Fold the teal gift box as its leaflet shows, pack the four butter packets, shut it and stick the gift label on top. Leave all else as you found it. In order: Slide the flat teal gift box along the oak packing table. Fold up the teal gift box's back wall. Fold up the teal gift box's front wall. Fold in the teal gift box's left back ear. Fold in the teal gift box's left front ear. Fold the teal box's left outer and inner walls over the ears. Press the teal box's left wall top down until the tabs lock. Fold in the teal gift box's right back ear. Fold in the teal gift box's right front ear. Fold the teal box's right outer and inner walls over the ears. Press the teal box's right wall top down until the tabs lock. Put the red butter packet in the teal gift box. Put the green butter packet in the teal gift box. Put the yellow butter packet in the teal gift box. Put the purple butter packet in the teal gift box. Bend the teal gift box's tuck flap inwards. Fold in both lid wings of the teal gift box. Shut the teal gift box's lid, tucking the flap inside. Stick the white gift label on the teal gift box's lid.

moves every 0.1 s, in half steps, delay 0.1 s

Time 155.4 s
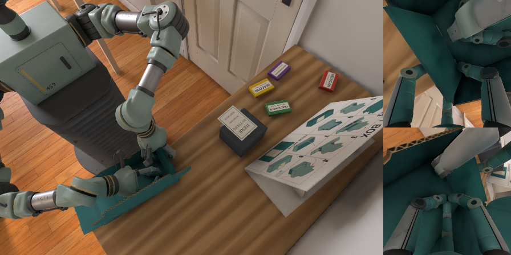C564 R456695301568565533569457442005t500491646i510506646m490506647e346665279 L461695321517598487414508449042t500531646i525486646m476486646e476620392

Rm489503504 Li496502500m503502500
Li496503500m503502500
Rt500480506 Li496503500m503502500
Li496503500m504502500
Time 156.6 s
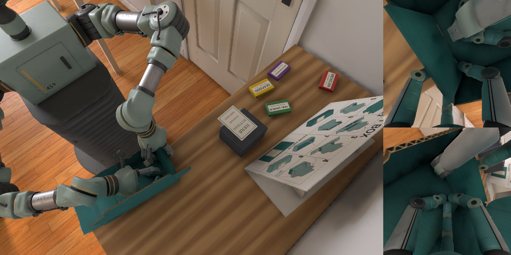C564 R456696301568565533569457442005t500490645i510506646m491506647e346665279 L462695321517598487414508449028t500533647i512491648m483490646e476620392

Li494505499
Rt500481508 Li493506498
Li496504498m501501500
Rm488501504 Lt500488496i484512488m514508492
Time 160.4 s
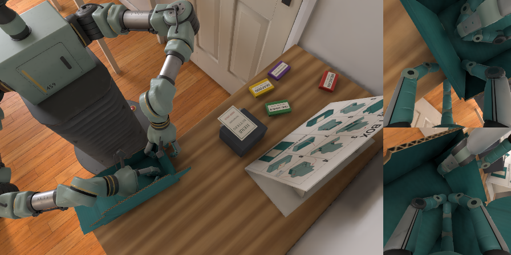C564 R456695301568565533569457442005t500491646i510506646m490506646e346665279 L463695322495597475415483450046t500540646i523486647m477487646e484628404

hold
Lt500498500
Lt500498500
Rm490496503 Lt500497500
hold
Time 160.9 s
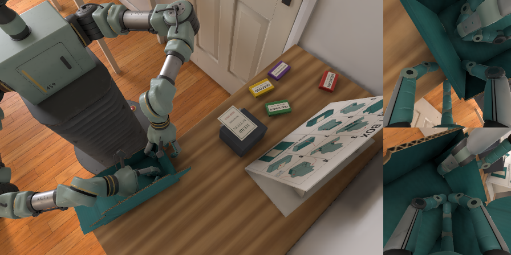C564 R456695301568565533569457442005t500491646i510506646m490506646e346665279 L463695322495597475415483450048t500540646i525486647m476486647e484628404

Lt500497500
Lm499500500
Rm491496503
Lt500498500
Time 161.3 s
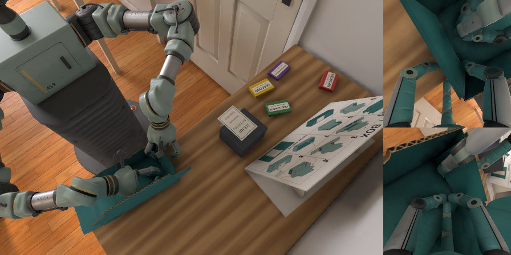C564 R456695301568565533569457442005t500490646i510506646m490506647e346665279 L463695322495597475415483450047t500538647i525486647m476486646e484628404

hold
Rt500482506 Lt500498500m499500500
hold
hold
Rm491497502 Lm499499501
hold
Rt500483506
hold
hold
hold
Rt500483506 Lm498499500
hold
hold
Rm492497502
Lt500499499
Rt500484506
hold
hold
Lm499499501
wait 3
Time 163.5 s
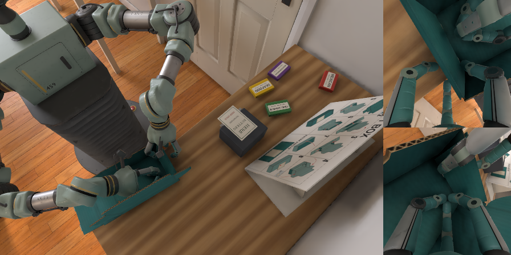C564 R456695301568565533569457442005t500490646i510506646m490505647e346665279 L463695322495597475415483450047t500537647i525486647m475486647e484628404

Lt500498500
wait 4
Rm493497502
hold
L497500497505500494500
L488498492514500483500
L482496487522500474500
Rt500485506 L477496483526500467500t500499500
L483494486523500470500m501500500
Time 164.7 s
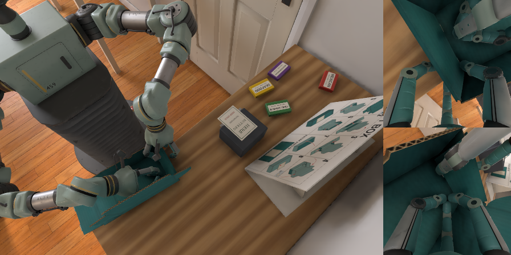C564 R456695301568566533569457442005t500490646i510506646m490505647e346665279 L462695321502598481414492449047t500537646i525486647m474485647e481625399

L489496491
Lt500497500i496503499m505503499
Lt500489497i485510493m515510493
Lt500479493i475516486m526516486
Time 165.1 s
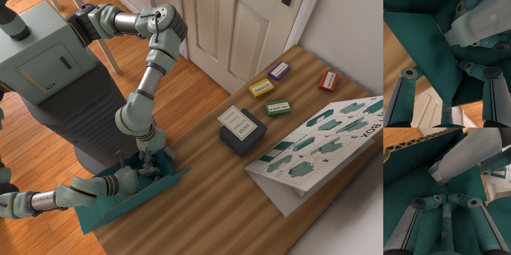C564 R456695301568565533569457442005t500490646i510506646m490506647e346665279 L460695320515598491414508449045t500535646i524485647m476485647e475620389

Lt500474489i469520479m531520479
Lt500483492i479516485m521516485
Rm494497502 Lt500483493i483516488m517516488
Lt500482493i484516489m516515489
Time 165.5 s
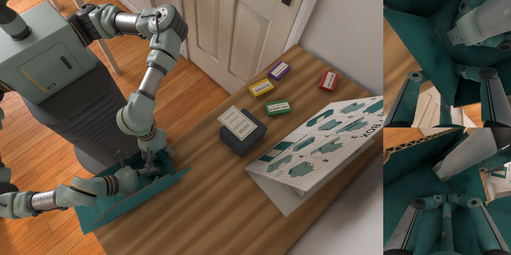C564 R456695301568566533569458442005t500490646i510506646m490506647e346665278 L461695320515598491415509449016t500523643i506490640m493490640e475620390

Lt500481492i483516487m517516487
Lt500480491i481517485m519517485
Lt500478489i480518483m520518483
hold
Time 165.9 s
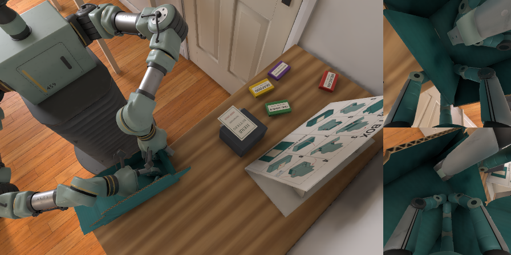C564 R456695301568566533569458442005t500490646i510506646m490506647e346665278 L461695320515598491415509449015t500522644i506490641m494490641e475620390

hold
L496496499495502506500
L502496501491502513500
L506496505487502521500
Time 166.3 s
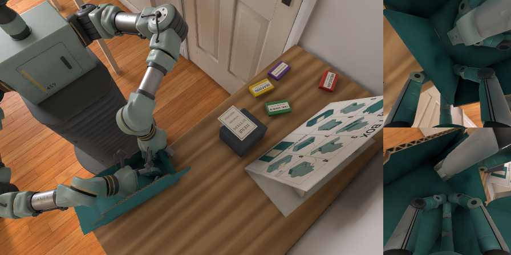C564 R456695301568566533569458442005t500490646i510506646m490506647e346665278 L461695320515598491414508449014t500522644i505490641m494490641e475620390

L508496507486500525500
L509496505485500527500
L509494505485500524500t500476488i480516483m520516483
L507494504488500516500t500476488i480516483
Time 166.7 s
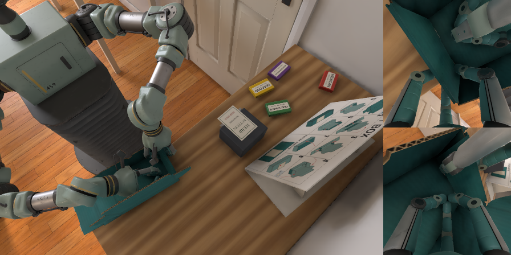C564 R456695301568565533569457442005t500490646i510506646m490506647e346665279 L462695321500598483414491449012t500524645i505493641m495493641e481626398

L505494504494500510500
hold
Rm494497502
L502494501t500474486
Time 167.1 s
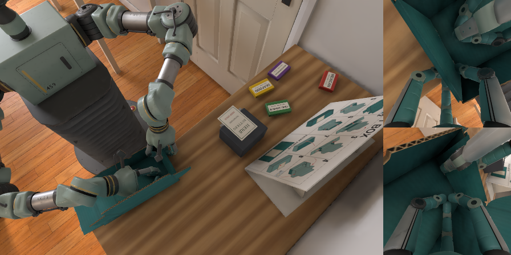C564 R456695301568565533569457442005t500490646i510506646m490506647e346665279 L462695321495598479415485450011t500525646i505494641m495494641e482627401

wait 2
Lt500486495i489508493m511508493
Lt500500501i499500500m501500500
Lt500501500i501499500m499499500
Lt500502499i502499500m498499500
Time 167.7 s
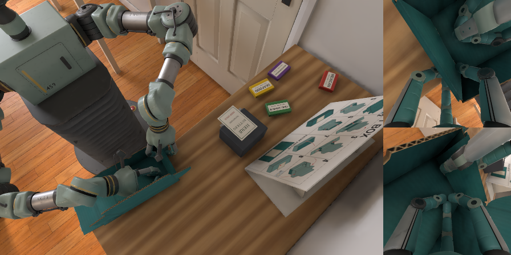C564 R456695301568565533569457442005t500491646i510506646m490506647e346665279 L462694321495598479415485450014t500527647i506494642m494493642e482627401

Lt500502498i503498499m497498499
Lt500501499i503498500m497498500
Lt500500499
hold
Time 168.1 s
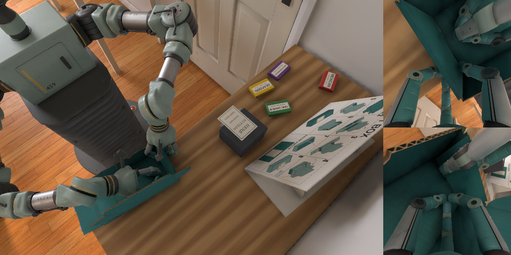C564 R456695301568565533569457442005t500491646i510506646m490506647e346665279 L463694321494598479415484450023t500532646i510491642m490491642e483627401

Rm494497502
Lt500498499
Rt500485507
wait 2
Rt500484506 Lt500497500
hold
Rt500483506
